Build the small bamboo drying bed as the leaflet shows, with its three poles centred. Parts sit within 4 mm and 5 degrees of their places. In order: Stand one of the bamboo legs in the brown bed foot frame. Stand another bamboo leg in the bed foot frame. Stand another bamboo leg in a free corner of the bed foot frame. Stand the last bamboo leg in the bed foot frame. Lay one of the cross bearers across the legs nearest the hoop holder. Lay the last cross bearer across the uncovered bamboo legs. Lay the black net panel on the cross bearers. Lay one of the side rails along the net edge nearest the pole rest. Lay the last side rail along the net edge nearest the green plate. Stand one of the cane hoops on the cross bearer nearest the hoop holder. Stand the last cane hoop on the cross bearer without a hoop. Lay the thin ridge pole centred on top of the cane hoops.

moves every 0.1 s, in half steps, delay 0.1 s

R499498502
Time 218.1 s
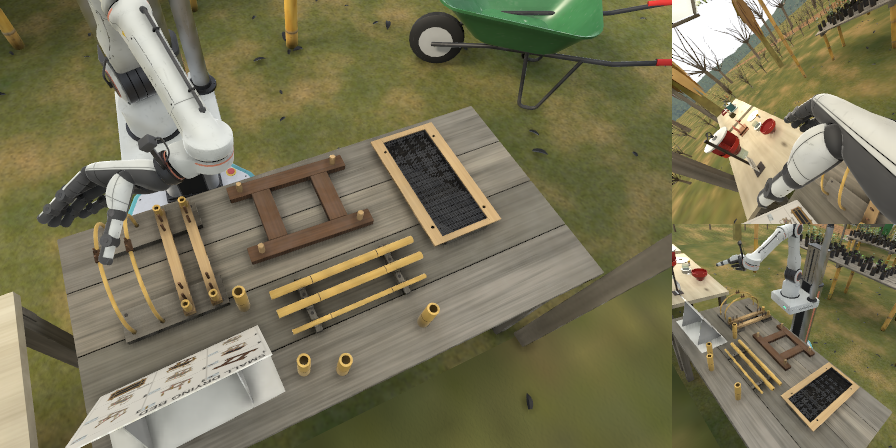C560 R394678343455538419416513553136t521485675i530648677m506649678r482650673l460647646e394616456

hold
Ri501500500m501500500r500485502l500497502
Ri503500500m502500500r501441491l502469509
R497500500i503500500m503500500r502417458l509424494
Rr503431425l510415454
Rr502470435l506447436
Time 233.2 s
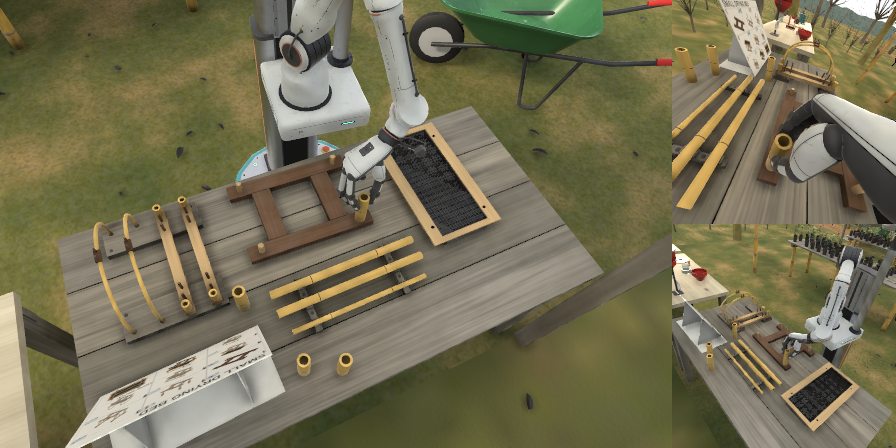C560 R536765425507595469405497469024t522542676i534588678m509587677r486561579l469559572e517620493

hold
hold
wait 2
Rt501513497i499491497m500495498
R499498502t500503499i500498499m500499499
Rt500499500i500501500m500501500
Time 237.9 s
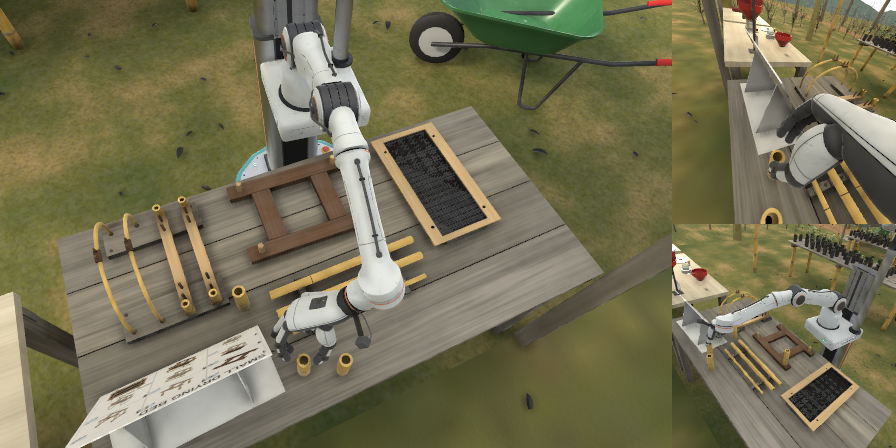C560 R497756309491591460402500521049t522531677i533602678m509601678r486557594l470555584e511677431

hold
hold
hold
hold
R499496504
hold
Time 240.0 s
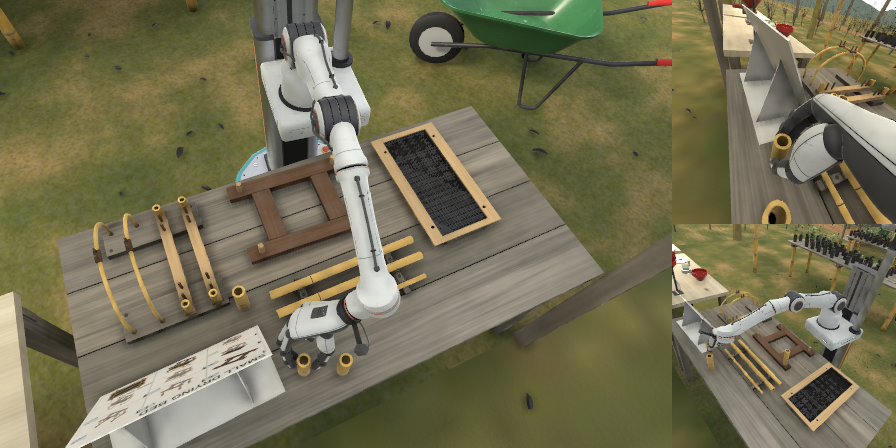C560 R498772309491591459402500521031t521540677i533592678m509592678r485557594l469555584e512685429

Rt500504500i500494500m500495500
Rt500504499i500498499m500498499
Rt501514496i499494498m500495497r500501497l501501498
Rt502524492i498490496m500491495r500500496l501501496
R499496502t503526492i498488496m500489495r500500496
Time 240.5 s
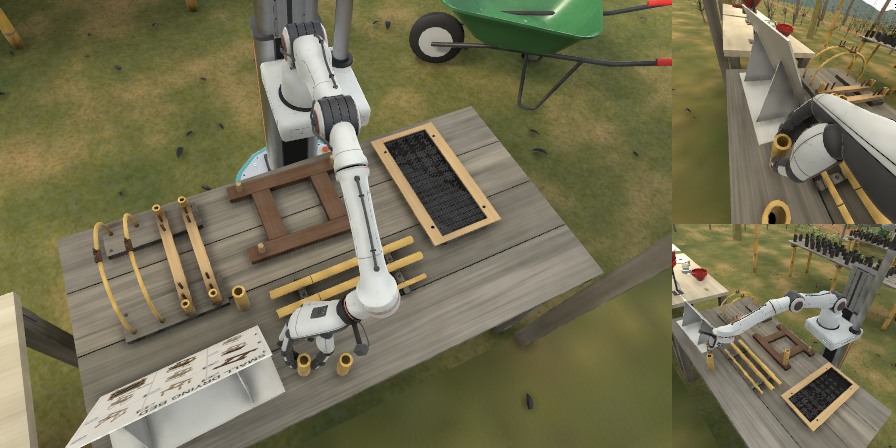C560 R498772309491591459402500521026t521542676i533589678m509589677r486557591l470556582e512685429

R500490503i498487496m500488496r500500496l501501496
R500482503r500501496l501501497
R499478504r500501496l501501497
R497476510m499488495r500501496l500501497
R495468526500502500500
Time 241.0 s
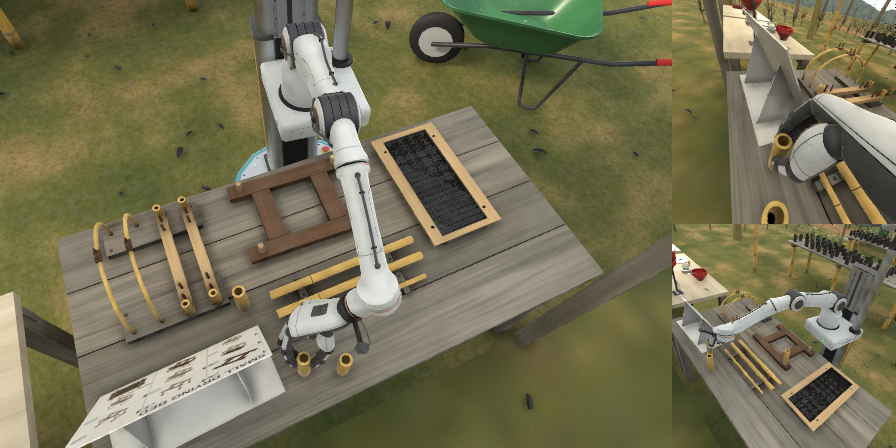C560 R498767311491591459402500521025t521543676i534589678m509589678r486558585l470558576e512681430

R492460549r500501496l500501497
R487456571503504500500
R482456588503508500500r500501497l500501497
R480462594503508500500
R478466595506510499500r499502498
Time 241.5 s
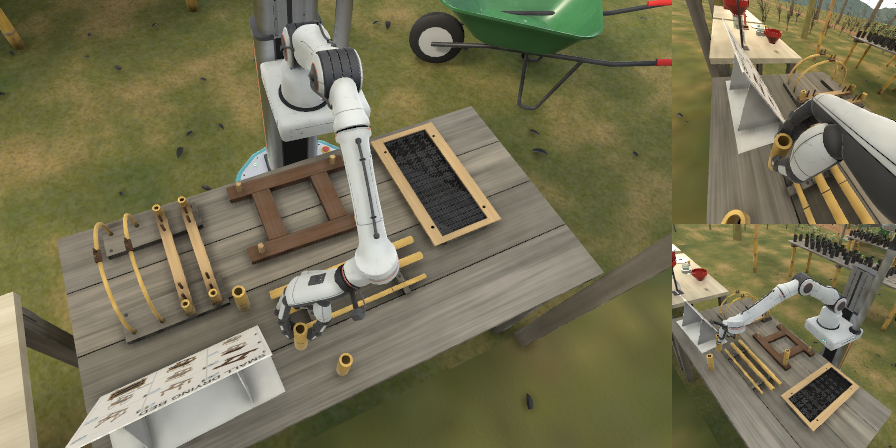C560 R494756332490591460403500525025t521543676i534589678m508589677r486559580l469560573e510654441

R477470594506510499500
R474474594506510499500
R470478596506510499500
R467480596504510501500
R466484595504510501500
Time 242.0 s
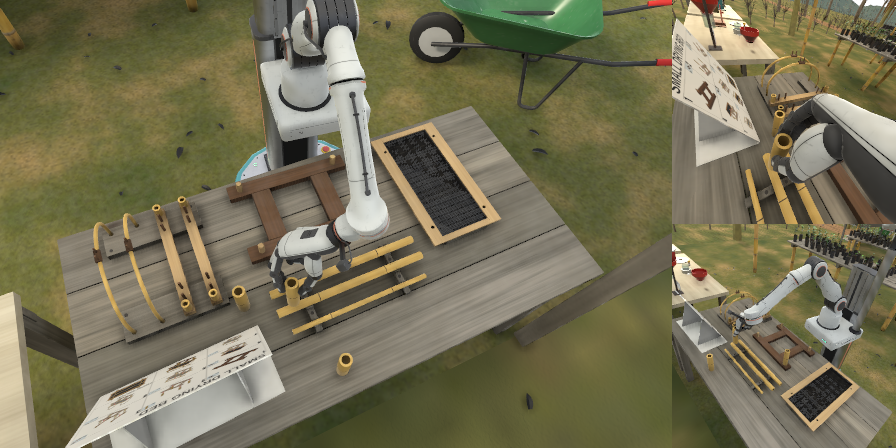C560 R487751356488592463405501533025t521543676i534589678m508589677r485560580l469560572e506635457

R461488594506512499500
R455492592506512499500
R451496591506510499500
R449502584504510501500
R443508582504510501500
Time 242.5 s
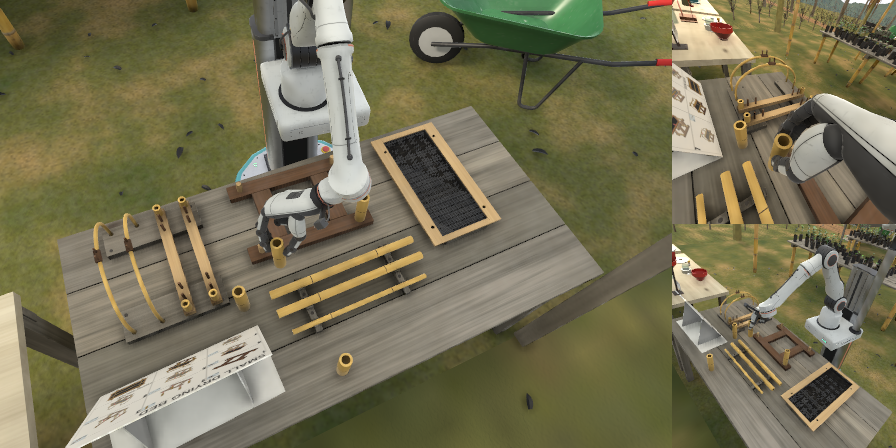C560 R476749381485593466409500541025t521543676i534589678m508589677r485560580l469560572e500624471

R442514567503508500500
R447516547503506500500
R460516532
R472510519502504501500
R485504509
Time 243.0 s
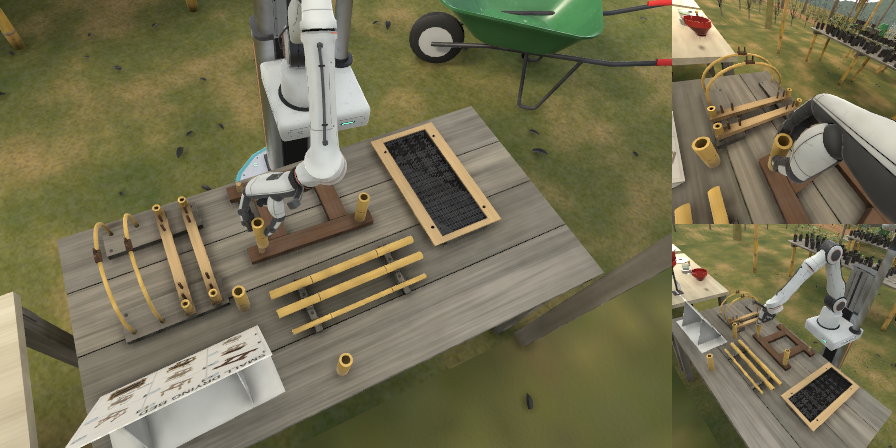C560 R463753394484593468411500545025t521543676i534589678m508589677r485560580l469560572e495621476

hold
hold
hold
R502502501
R503506500500500503500
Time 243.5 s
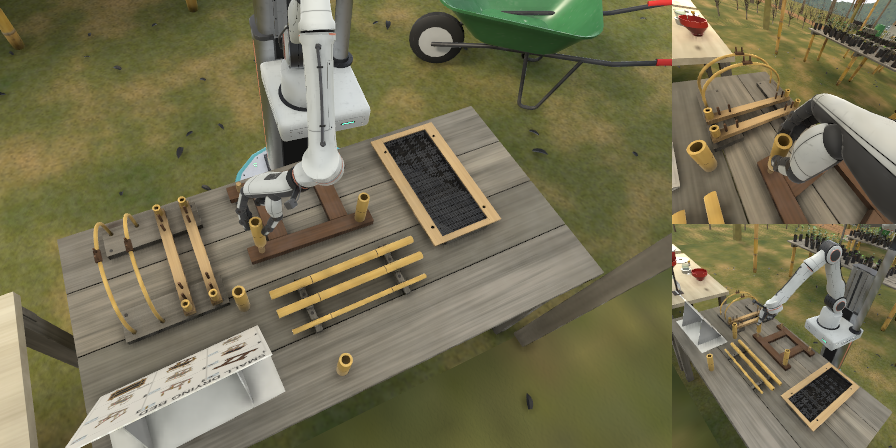C560 R463754394484594469411500545025t521543676i534589678m508589677r485560580l469560572e495622475

R504508498
R504508498500500503500
R503510500500500503500
R502510501
R500510500
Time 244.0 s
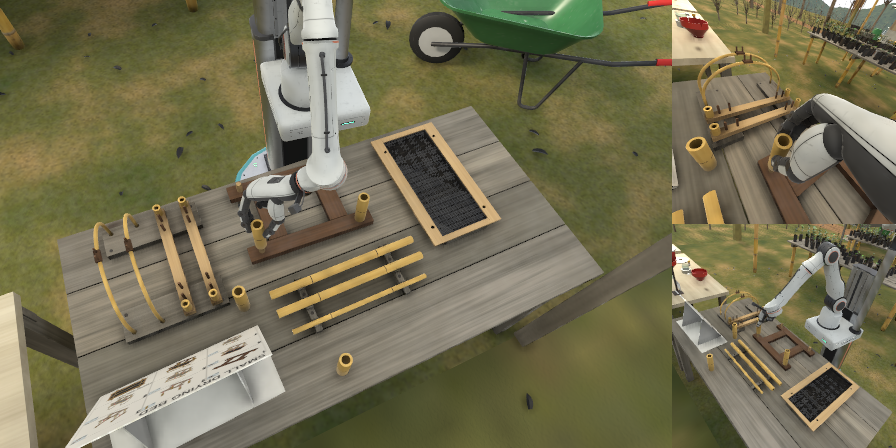C560 R464757393481593469411497546025t521543676i534589678m508589677r485560580l469560572e497624472

R499510502
R499510502
R499508502
R499508502
R499510502
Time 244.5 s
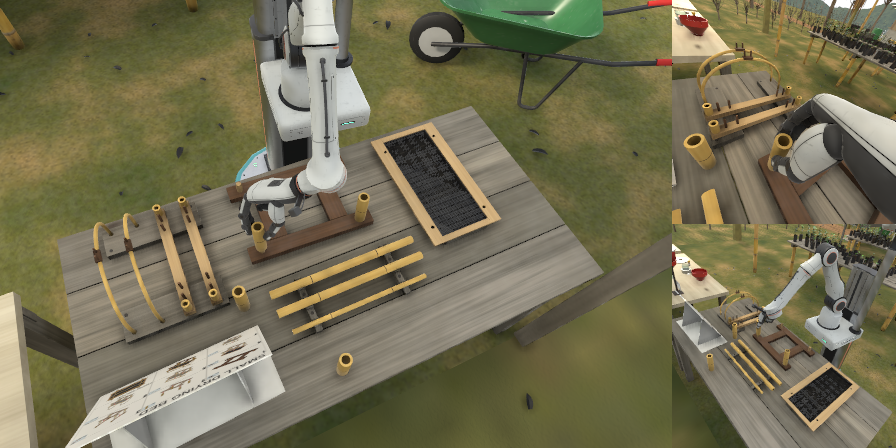C560 R464760393481593469411497546025t521543676i534589678m508589677r485560580l469560572e497625470

R500510503i498486496r500501499
R502510501
R500510500
R499510502
R499508502
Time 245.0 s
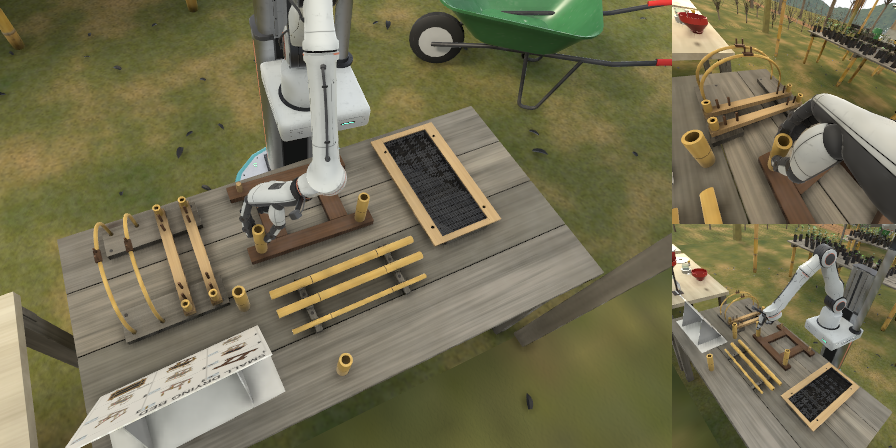C560 R464763393481593469411497545025t521543676i534589678m508588677r486561579l469560572e497626467

R500508503
R500510503
R499510502
R499508502
R499504502
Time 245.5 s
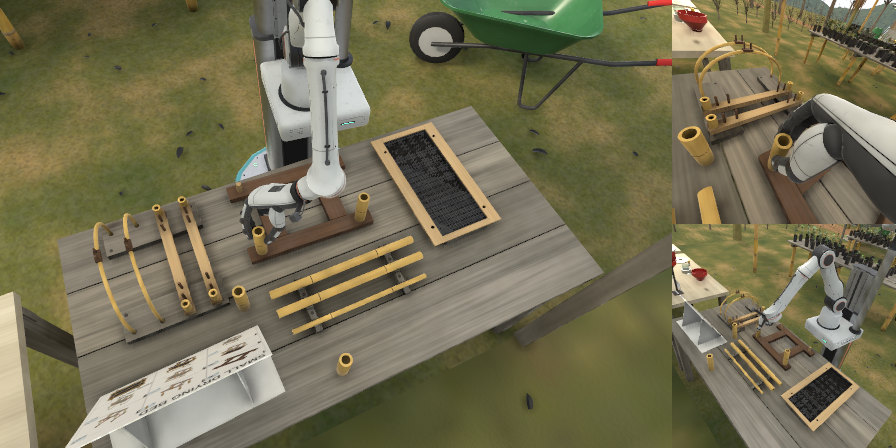C560 R464765393481593469411497546024t521543676i534589678m508588677r486561579l469560572e498627466

R499498502
hold
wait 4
R502498501t503520494i498488496m500492497
R502496501t501508498i499496499m500497499
Rt500499500i500501500m500501500
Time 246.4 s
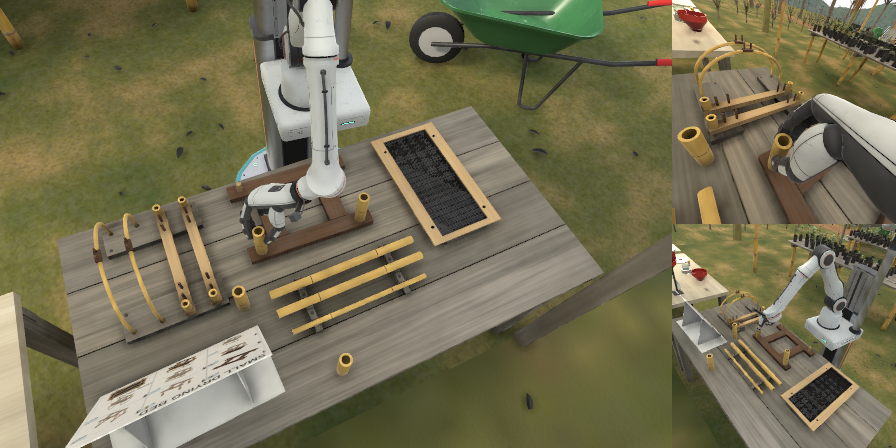C560 R464765393481593469411497545025t521543676i534589678m509588677r486561579l469560572e498627466

Rt500499500i500501500m500501500
Rt500499500i500502500m500502500
Rt500498500i500502500m500502500
Rt500495500i500506500m500506500r500499501l500499501
Rt500490500i500510500m500510500r500498506l501498505
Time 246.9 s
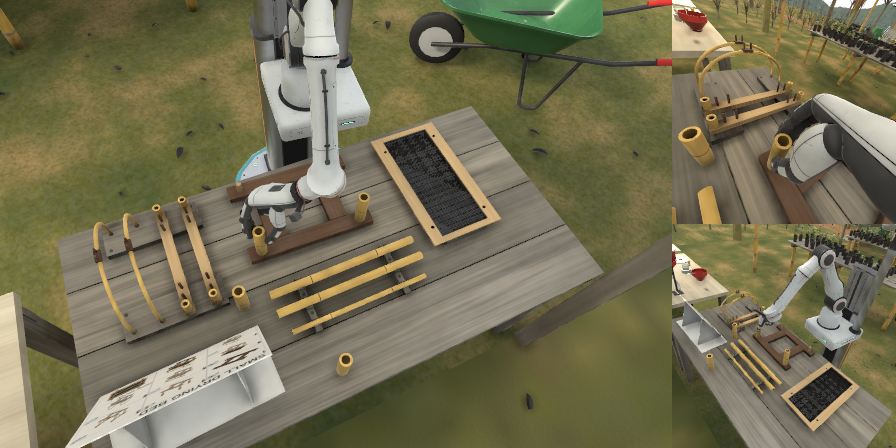C560 R464765393481593469411497546031t521540676i534592678m509591678r486561579l469560572e498627466

Rt500493500r500498505l500498504
R499490502m500505500r500498509l501498507
R499474502r500500506l500500505
R499454502r500500505l500501504
R500438500r500500503l501500502
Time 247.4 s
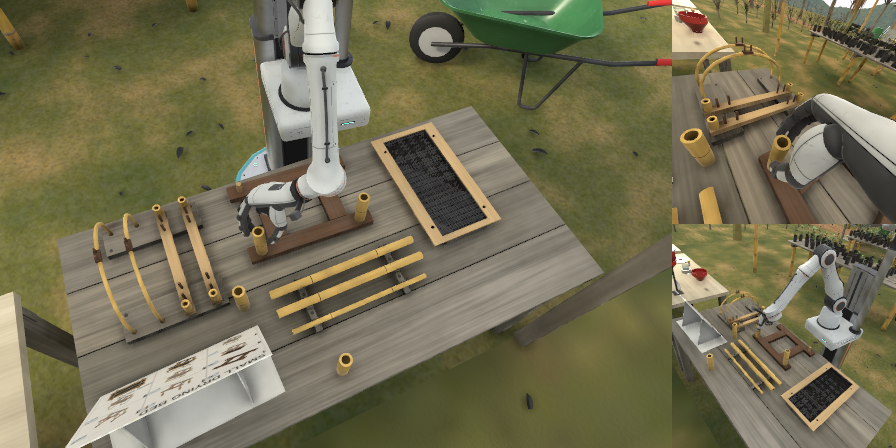C560 R464761393481593469411497545049t521532676i534602678m509601678r486558590l469557581e497625470

R504440495r500500503l501500502
R510454487500498500500r500499502
R524464470500494500500r500499502l500499502
R539466447500490500500
R549472432500484500500
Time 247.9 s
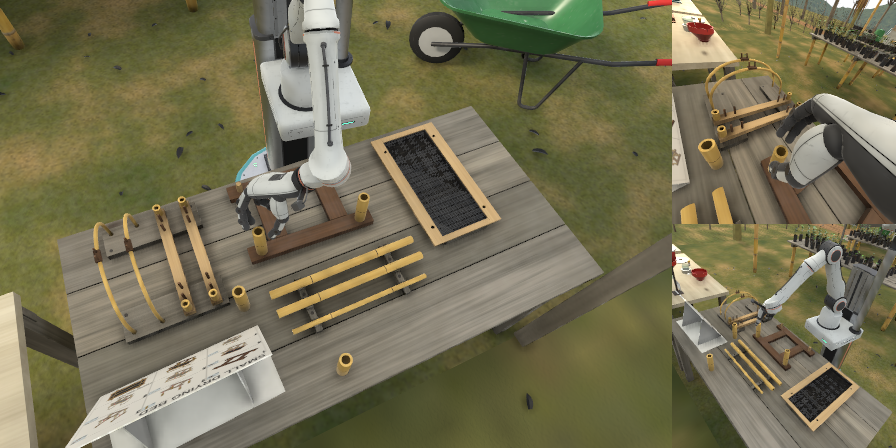C560 R468748388483593468410498543049t521531676i534602678m509601678r486557593l469556584e497622474

R555480424500478500500l501499501
R558488421501476498500
R559492419500476497500
R558496421498476499500
R558498421498474499500
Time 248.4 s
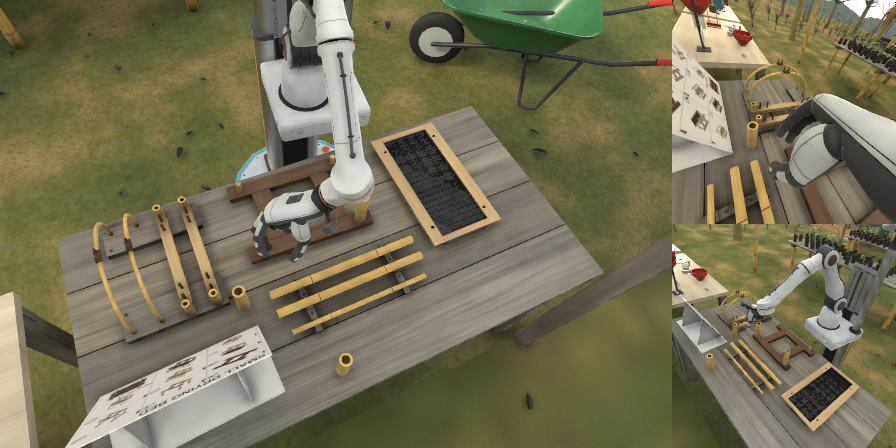C560 R483744366490594467403498524049t521531676i534602678m509601678r486557594l470555585e503628465

R559500419498474499500
R556504422500476497500
R559506419498474496500
R556508422497476498500
R556510419497474498500
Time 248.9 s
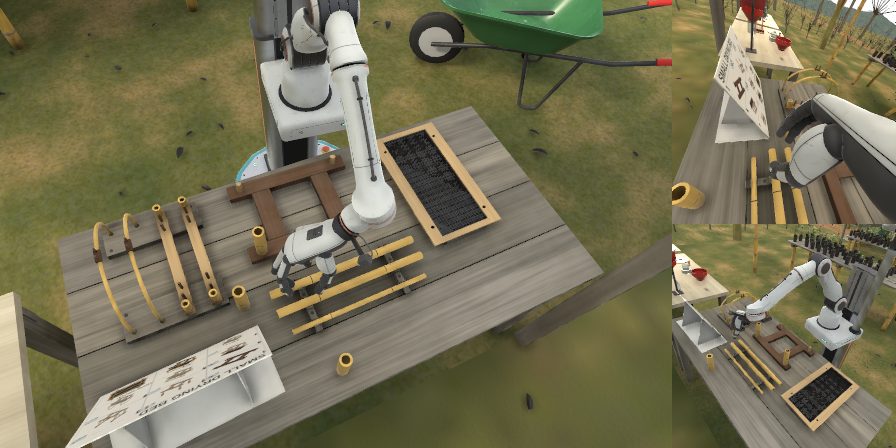C560 R500745343499594467400499501049t521531676i534602678m509601678r486557594l470555585e508638455

R556514419498474499500
R556516419498474499500
R556518422497476498500
R555524424497478498500
R551530428500480497500
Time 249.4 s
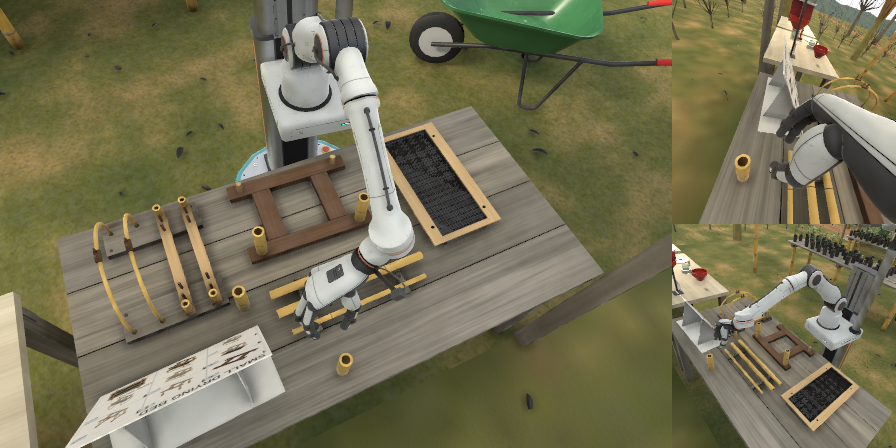C560 R516750320507594468403499478049t521531676i534602678m509601678r486557594l470555585e514653443

R537530447497484498500
R518520471
R506510489497498498500
R498504499
R497502500
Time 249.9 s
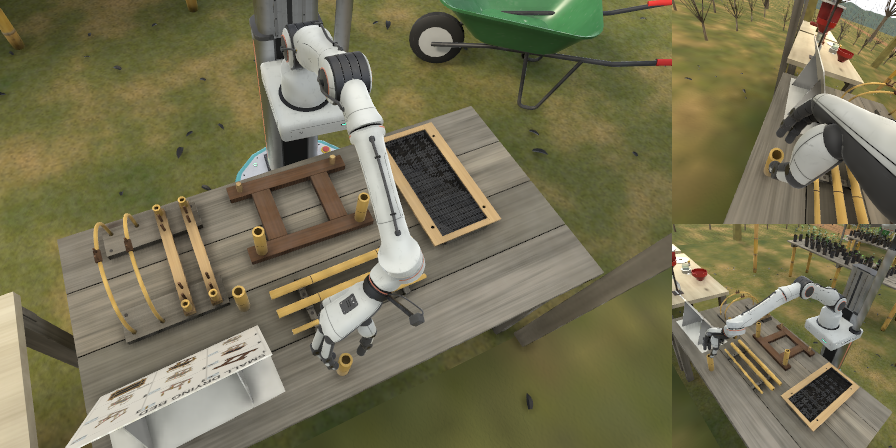C560 R523756310511594469405500469049t521531676i534602678m509601678r486557594l470555585e516662438

hold
hold
R499500502
R499510502
R497524500
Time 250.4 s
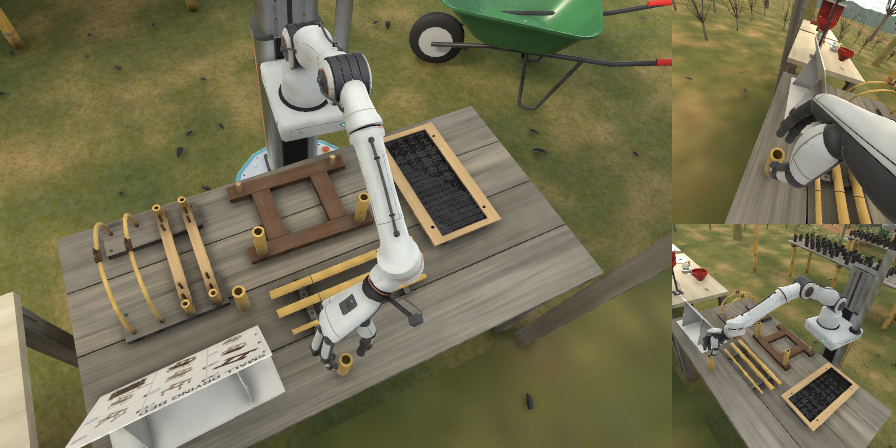C560 R523757310511594468405500469049t521531676i534602678m509601678r486557594l470555585e516663438

R497538500
R497544500t500502500i499498499m500499500
R499544502t501503500i499497499r500500499l500500499
R499538502t500501500i500497500r500501500l501500500
R500530503t500503500i500497500m500496500r500501500l501500500
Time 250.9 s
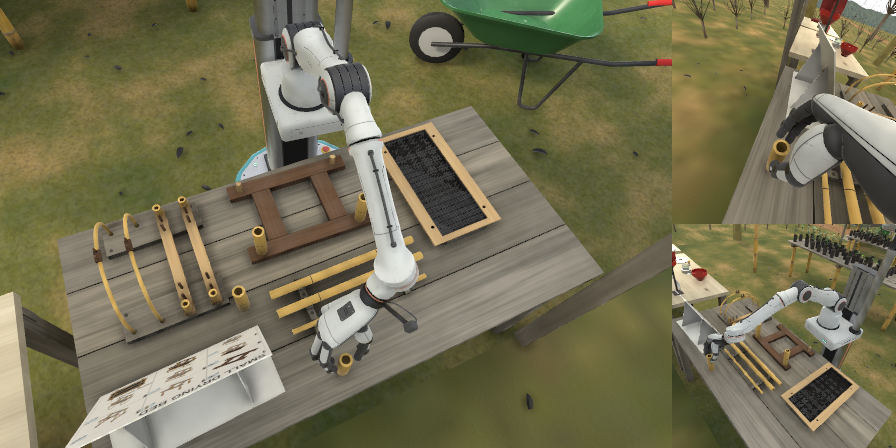C560 R523770310511594468405501469045t521534676i534599678m509600678r486557594l470555584e516668435

R499518502t500503500i500497500r500500501
R499508502i500496500m500496500
Rt500503500i500496500m500496500
Rt500503500i500496500m500496500
Ri500496500m500496500
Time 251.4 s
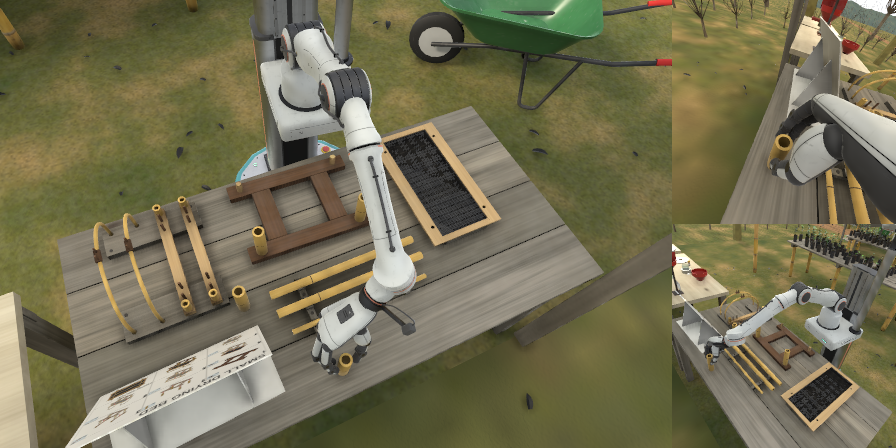C560 R523772310511594468405501469035t522538676i534594678m508594678r486557594l470555585e516670435

Rt500503500i500496500m500496500
Rt500503500i500496500m500496500
Rt500503500i500496500m500496500
Rt500499500i500496500m500496500
Rt500503499i500499499m500499499r500500499
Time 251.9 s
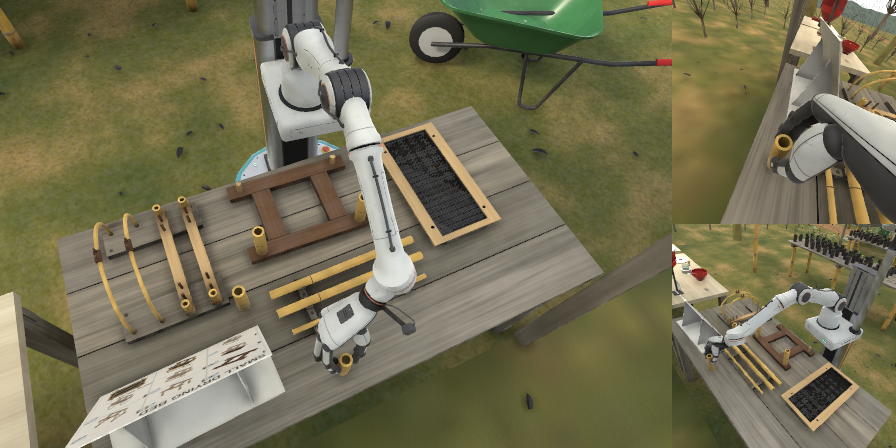C560 R523772310511594468405500469028t522539677i534588678m508588678r486557594l470555585e516670435

R499492502t501514497i499495498m500496498r500500496l500501497
R499482502t502525493i498491497m500492496l500500496
R500464497t502525493i498489497m500489496r500500496l501500496
R501448493t502524493i498487497m500488496r500500496l501501496
R502430484i498487496r500500496
